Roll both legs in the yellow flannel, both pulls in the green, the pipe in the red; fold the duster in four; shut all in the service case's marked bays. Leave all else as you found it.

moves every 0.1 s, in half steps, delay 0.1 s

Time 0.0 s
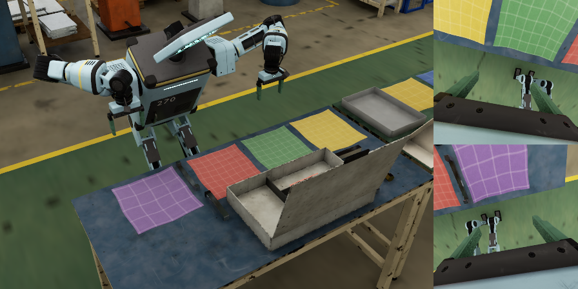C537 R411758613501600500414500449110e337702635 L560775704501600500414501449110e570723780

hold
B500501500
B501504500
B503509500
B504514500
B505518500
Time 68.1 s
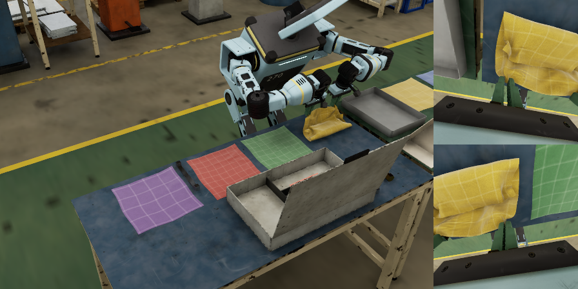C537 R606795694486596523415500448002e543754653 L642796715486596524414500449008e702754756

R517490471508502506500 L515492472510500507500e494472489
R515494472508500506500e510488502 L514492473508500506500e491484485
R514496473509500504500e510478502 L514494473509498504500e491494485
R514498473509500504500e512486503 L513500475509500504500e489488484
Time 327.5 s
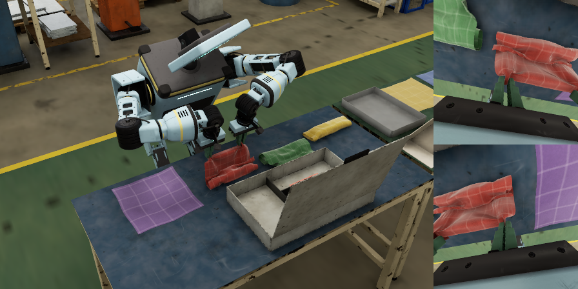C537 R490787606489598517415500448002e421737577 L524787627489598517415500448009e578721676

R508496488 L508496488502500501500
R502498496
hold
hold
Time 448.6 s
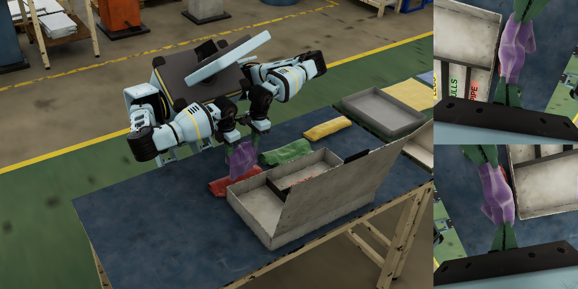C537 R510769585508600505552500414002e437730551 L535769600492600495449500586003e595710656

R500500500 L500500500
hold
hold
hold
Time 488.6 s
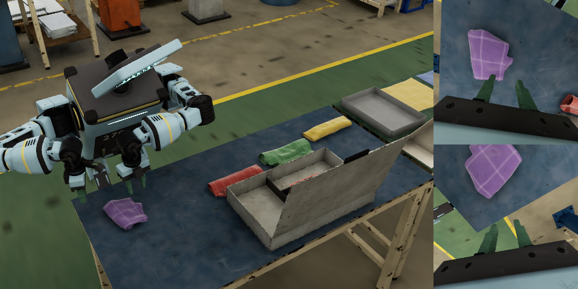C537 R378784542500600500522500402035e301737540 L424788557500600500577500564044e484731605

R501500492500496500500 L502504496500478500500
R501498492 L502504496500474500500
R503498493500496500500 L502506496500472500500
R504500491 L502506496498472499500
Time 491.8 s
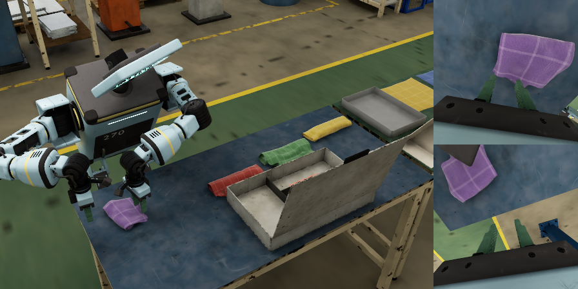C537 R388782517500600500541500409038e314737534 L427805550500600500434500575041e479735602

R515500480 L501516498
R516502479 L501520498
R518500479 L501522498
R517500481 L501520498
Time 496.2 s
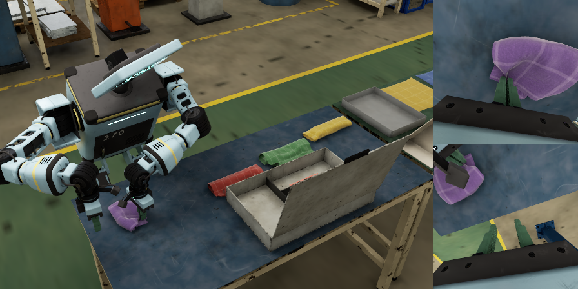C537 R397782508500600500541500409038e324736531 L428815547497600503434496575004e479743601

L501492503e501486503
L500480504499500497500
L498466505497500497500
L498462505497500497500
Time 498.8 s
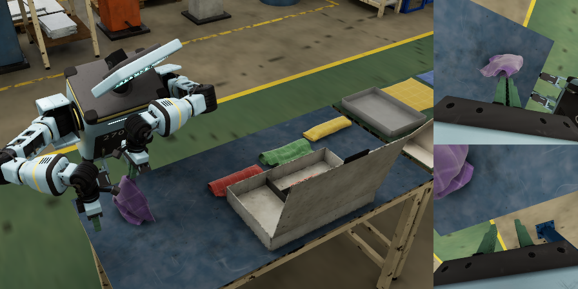C537 R397782508500600500541500409038e324736531 L422763553476597498440487579003e487720610

L484428511499502517500
L484428511499502517500e502480510
L485428509499500517500e500480509
L483428508499500517500e501482512
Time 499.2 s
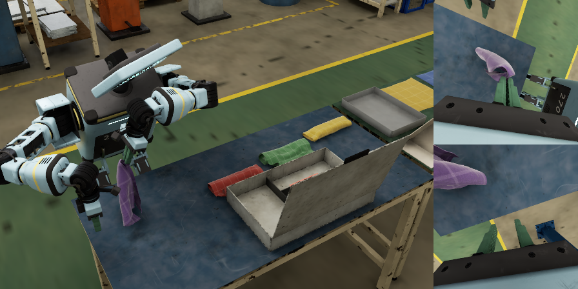C537 R397782508500600500541500409038e324736531 L419749555465594497443481580003e488717612

L484432511499502517500e499482508
L484434511499502517500
L487440510500500515500
L488446508501500513500
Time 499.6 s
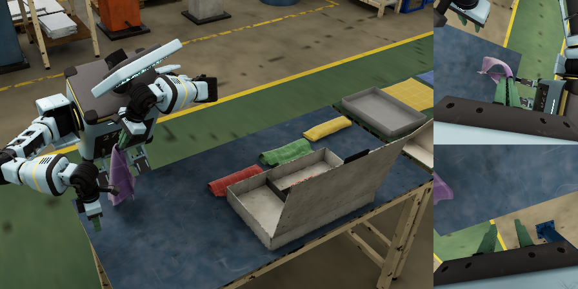C537 R397782508500600500541500409038e324736531 L416734557453588496446475580003e487713614

L489454506501502513500
L491464505500502511500
L494476504499500506500
L497484503500500504500
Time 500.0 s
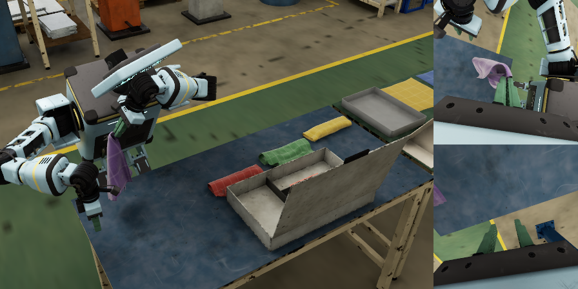C537 R397782508500600500541500409038e324736531 L414724559445583497449470581003e487712614

L497492501
hold
hold
hold
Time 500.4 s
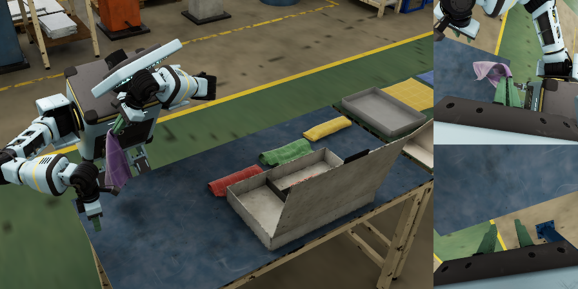C537 R397782508500600500541500409038e324736531 L413721559443582497450469581003e486712614

hold
hold
hold
hold
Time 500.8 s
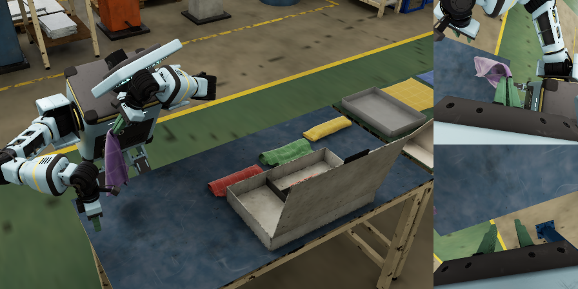C537 R397782508500600500541500409038e324736531 L413721559443582497450469581003e486712614

hold
hold
hold
hold
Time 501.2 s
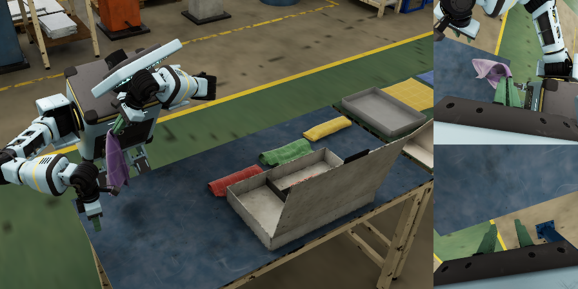C537 R397782508500600500541500409038e324736531 L413721559443582497450469581003e486712614

hold
hold
hold
hold
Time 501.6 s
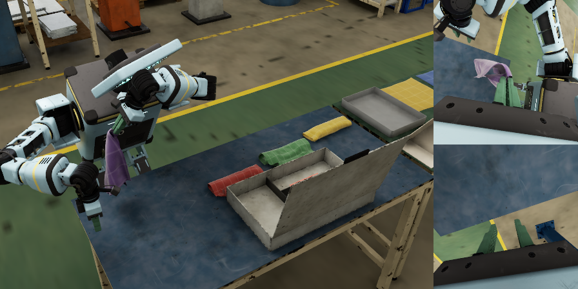C537 R397782508500600500541500409038e324736531 L413721559443582497450469581003e486712614

hold
hold
hold
hold
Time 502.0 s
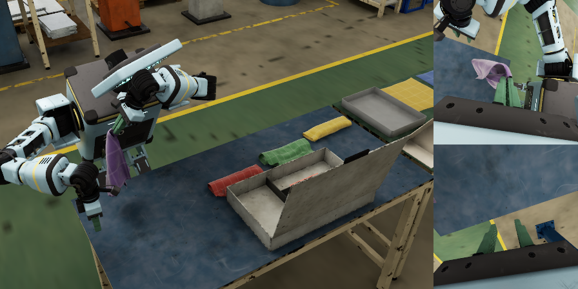C537 R397782508500600500541500409038e324736531 L413721559443582497450469581003e486712614

hold
hold
hold
hold
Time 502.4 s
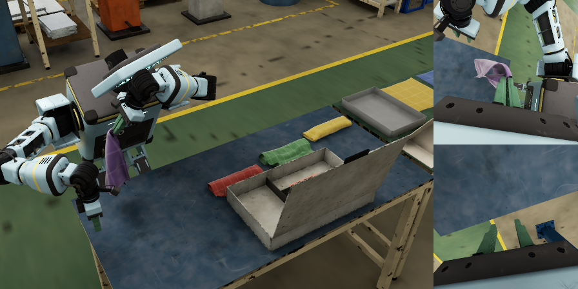C537 R397782508500600500541500409038e324736531 L413721559443582497450469581003e486712614

hold
hold
hold
hold
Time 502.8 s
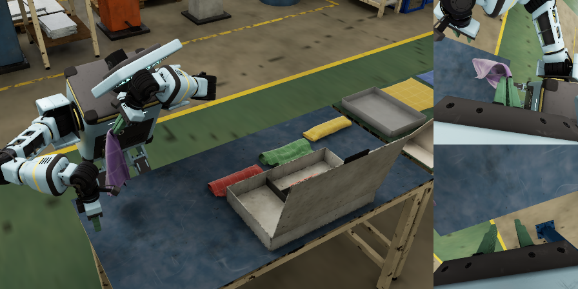C537 R397782508500600500541500409038e324736531 L413721559443582497450469581003e486712614

hold
hold
hold
hold
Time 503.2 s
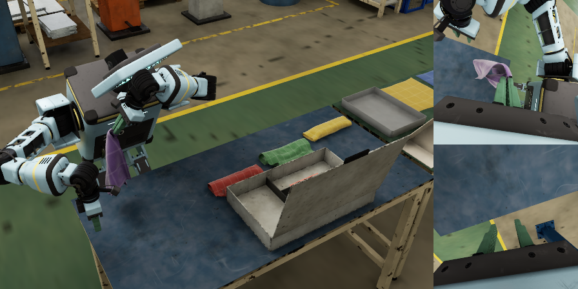C537 R397782508500600500541500409038e324736531 L413721559443582497450469581003e486712614

hold
hold
hold
hold
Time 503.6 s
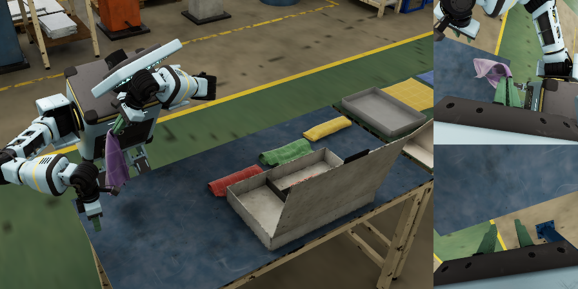C537 R397782508500600500541500409038e324736531 L413721559443582497450469581003e486712614

hold
hold
hold
hold
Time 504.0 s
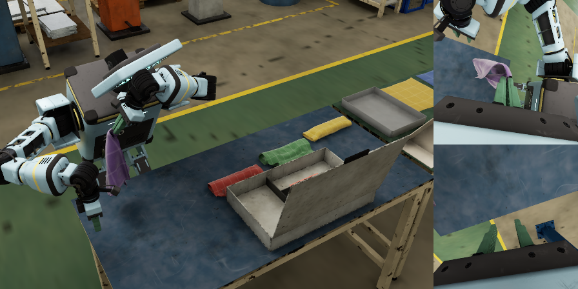C537 R397782508500600500541500409038e324736531 L413721559443582497450469581003e486712614

hold
hold
hold
hold
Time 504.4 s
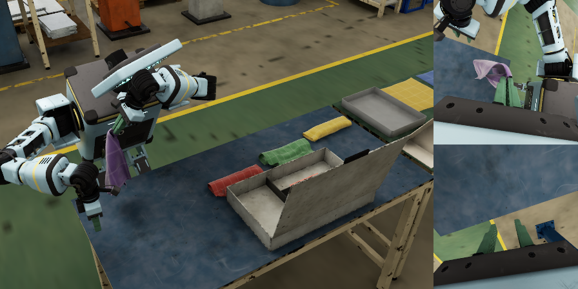C537 R397782508500600500541500409038e324736531 L413721559443582497450469581003e486712614

hold
hold
hold
hold
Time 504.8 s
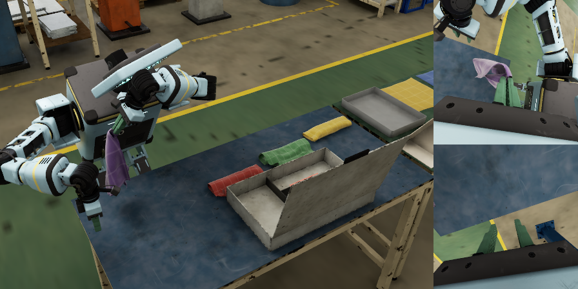C537 R397782508500600500541500409038e324736531 L413721559443582497450469581003e486712614

hold
hold
hold
hold
hold
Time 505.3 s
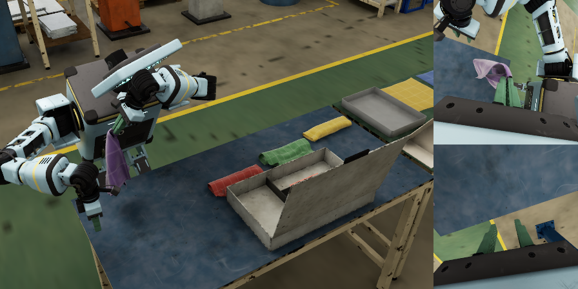C537 R397782508500600500541500409038e324736531 L413721559443582497450469581003e486712614

hold
hold
L503510499499500497500
L503524499e509502504
L504542500500502496500
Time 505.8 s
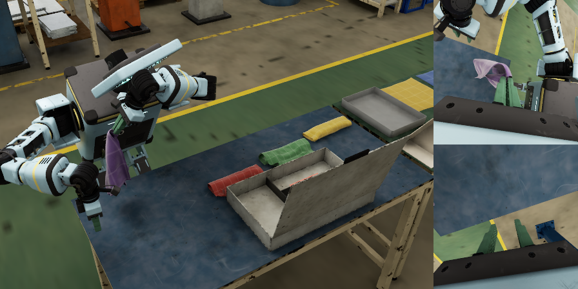C537 R397782508500600500541500409038e324736531 L413723559444583496450470581003e487712614

L507556499499502493500
L508568497500502491500
L510574498500502489500
L512572499500502489500e513520499
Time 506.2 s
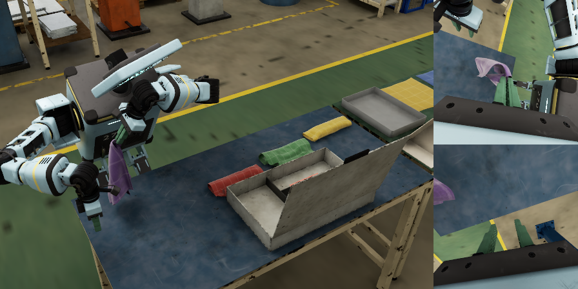C537 R397782508500600500541500409038e324736531 L415734558448585497449472582003e490716614

L514570498500502491500
L519562497500504491500
L522558495500504491500
L531556490499502488500
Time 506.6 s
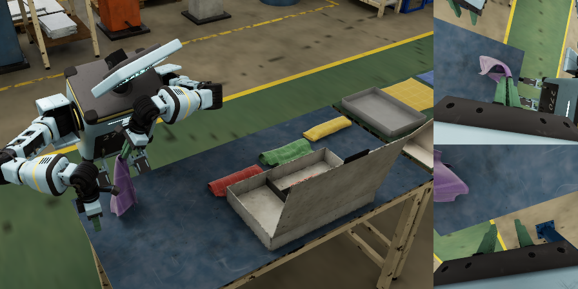C537 R397782508500600500541500409038e324736531 L418749558454589498449476583003e492721613

L540556489499502488500
L547556488500502489500e515516505
L550556487500502489500e516514507
L550556487500500489500
